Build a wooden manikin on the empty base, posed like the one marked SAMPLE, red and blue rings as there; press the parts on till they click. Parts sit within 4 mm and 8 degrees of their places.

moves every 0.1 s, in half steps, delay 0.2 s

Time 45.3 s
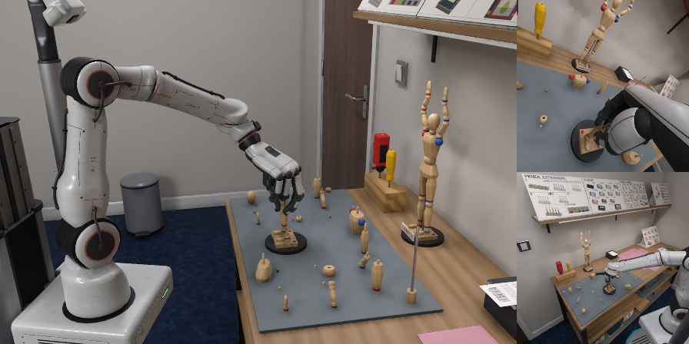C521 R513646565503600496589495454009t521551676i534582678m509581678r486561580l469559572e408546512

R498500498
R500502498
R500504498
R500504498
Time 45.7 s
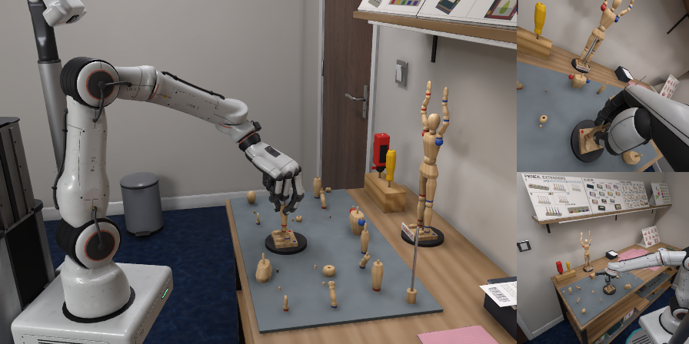C521 R512646565503600496589495454009t521551676i534582678m509581678r486561580l469559572e408546512

R498506498
R498512498
R498516498
R498520496
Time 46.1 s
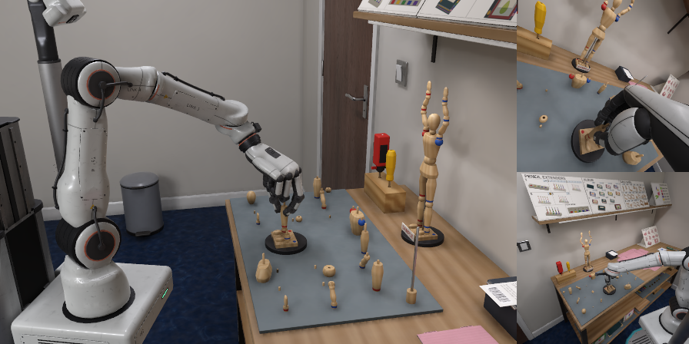C521 R513647565504600496589495454009t521551676i534582678m509581678r486561580l469559572e408546512

R498520496
Rt503528489i497487495m499486493
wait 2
R498512496
R498506496
R498500498
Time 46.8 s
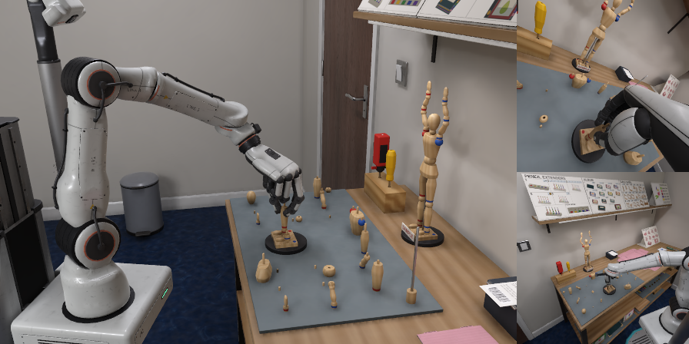C521 R513648565504600496589495454009t521551676i533582678m508581678r486561580l469559572e409546513

R498494498
hold
hold
R498496498t502521492i499490496m500490495
R498498498t501507498i500497499m500496499
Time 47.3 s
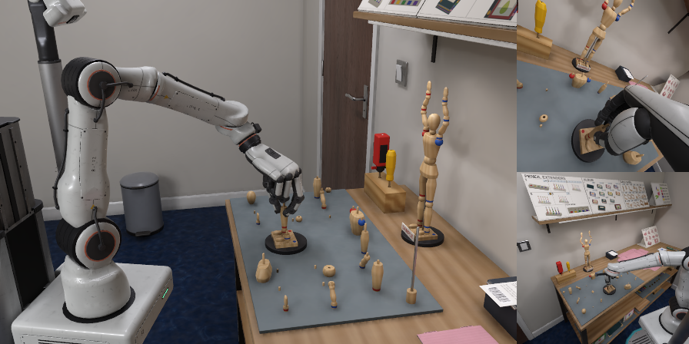C521 R513648565503600496589495454009t521551676i533582678m508581678r486561580l469559572e408546513

Rt500499500i500501500m500501500
Rt500499500i499501500
Rt500499500i499502500m500502500
Rt500498500i499502500m500502500
Rt500495500i500505500m500506500r500499502l500499502
Rt500490500i500512500m500511500r500498506
Ri501508500m500509500r500499505l501497507
Rr500498509l501498505
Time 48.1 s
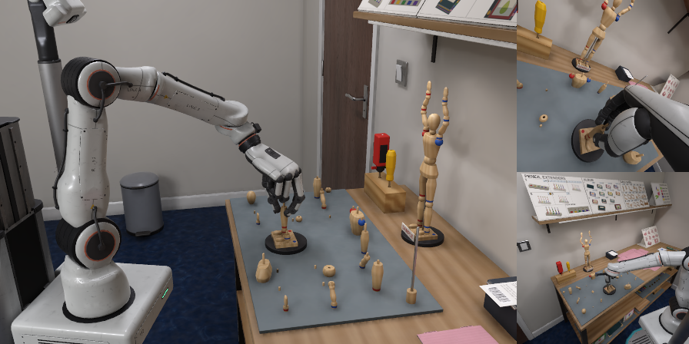C521 R513647565503600496589495454018t521547676i533587678m508586678r486560580l469559572e408546512

R500500498l502497505
Rr500499506l501498504
hold
Rr500500502l500500502
